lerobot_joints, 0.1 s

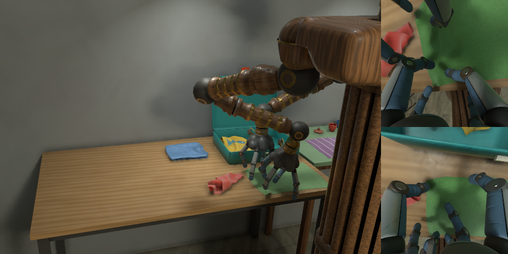R joints 10 79 -116 98 -106 66 46, 531 101 41, 0 0 -100, -66 -75 0, 55, tips 0 -62 179, 89 0 179, 0 12 179, -116 0 176. L joints 27 74 -133 133 -141 89 62, 385 95 44, 26 16 -95, 52 -86 0, 57, tips 0 14 179, 45 0 179, 0 -62 179, -113 0 177. Torso joints 410. Base. Camera -897 902 872, 89 -28 -37, -29 -96 3
{"right_j1.pos": 9.7, "right_j2.pos": 78.6, "right_j3.pos": -116.0, "right_j4.pos": 97.9, "right_j5.pos": -106.3, "right_j6.pos": 66.2, "right_j7.pos": 45.9, "right_grip.pos": 28, "right_thumb_x.pos": 0.0, "right_thumb_y.pos": -62.0, "right_thumb_z.pos": 179.1, "right_index_x.pos": 89.1, "right_index_y.pos": 0.1, "right_index_z.pos": 179.4, "right_middle_x.pos": 0.0, "right_middle_y.pos": 12.2, "right_middle_z.pos": 178.8, "right_ring_x.pos": -116.0, "right_ring_y.pos": 0.0, "right_ring_z.pos": 175.9, "left_j1.pos": 26.6, "left_j2.pos": 74.4, "left_j3.pos": -132.6, "left_j4.pos": 133.4, "left_j5.pos": -140.8, "left_j6.pos": 88.8, "left_j7.pos": 61.9, "left_grip.pos": 29, "left_thumb_x.pos": 0.0, "left_thumb_y.pos": 14.5, "left_thumb_z.pos": 178.7, "left_index_x.pos": 45.3, "left_index_y.pos": -0.1, "left_index_z.pos": 178.6, "left_middle_x.pos": 0.3, "left_middle_y.pos": -62.1, "left_middle_z.pos": 178.5, "left_ring_x.pos": -113.0, "left_ring_y.pos": 0.0, "left_ring_z.pos": 177.3, "t1.pos": 410.0, "forward.pos": 0.0, "left.pos": 0.0, "turn_left.pos": 0.0}

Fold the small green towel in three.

{"right_j1.pos": 9.5, "right_j2.pos": 78.3, "right_j3.pos": -116.2, "right_j4.pos": 97.6, "right_j5.pos": -106.6, "right_j6.pos": 66.1, "right_j7.pos": 46.3, "right_grip.pos": 28, "right_thumb_x.pos": 0.0, "right_thumb_y.pos": -62.2, "right_thumb_z.pos": 179.1, "right_index_x.pos": 89.6, "right_index_y.pos": 0.0, "right_index_z.pos": 179.5, "right_middle_x.pos": 0.0, "right_middle_y.pos": 11.8, "right_middle_z.pos": 178.7, "right_ring_x.pos": -116.5, "right_ring_y.pos": 0.0, "right_ring_z.pos": 175.8, "left_j1.pos": 25.1, "left_j2.pos": 73.8, "left_j3.pos": -133.3, "left_j4.pos": 133.1, "left_j5.pos": -142.3, "left_j6.pos": 90.7, "left_j7.pos": 63.1, "left_grip.pos": 29, "left_thumb_x.pos": 0.0, "left_thumb_y.pos": 14.2, "left_thumb_z.pos": 178.9, "left_index_x.pos": 45.2, "left_index_y.pos": -0.1, "left_index_z.pos": 178.9, "left_middle_x.pos": 0.3, "left_middle_y.pos": -61.7, "left_middle_z.pos": 178.5, "left_ring_x.pos": -113.3, "left_ring_y.pos": 0.0, "left_ring_z.pos": 177.2, "t1.pos": 410.1, "forward.pos": 0.0, "left.pos": 0.0, "turn_left.pos": 0.0}
